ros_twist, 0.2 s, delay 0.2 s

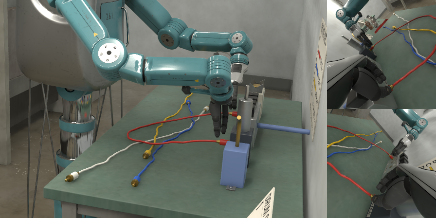R 527 -211 89, 7 3 -100, 4 100 3, 18, tips 16 30 124, 20 63 126, 5 64 126. L 526 82 89, 7 -3 -100, -5 100 -4, 18, tips 17 -30 124, 19 -63 125, 5 -63 126. Base. Camera 703 -1625 567, -23 93 -29, 97 25 6

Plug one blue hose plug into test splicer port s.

right_twist: {linear: {x: -0.099, y: -0.091, z: 0.052}, angular: {x: -0.03, y: -0.03, z: -0.52}}
right_gripper: {position: 0.027}
right_thumb: {thumb_x: 0.000, thumb_y: 0.000, thumb_z: 0.000}
right_index: {index_x: 0.000, index_y: 0.000, index_z: 0.000}
right_middle: {middle_x: 0.000, middle_y: 0.000, middle_z: 0.000}
left_twist: {linear: {x: -0.114, y: 0.082, z: 0.051}, angular: {x: 0.01, y: -0.03, z: 0.64}}
left_gripper: {position: 0.027}
left_thumb: {thumb_x: -0.007, thumb_y: 0.002, thumb_z: 0.004}
left_index: {index_x: 0.010, index_y: -0.001, index_z: -0.001}
left_middle: {middle_x: 0.000, middle_y: 0.000, middle_z: 0.000}
cmd_vel: {linear: {x: -0.002, y: 0.000}, angular: {z: 0.00}}
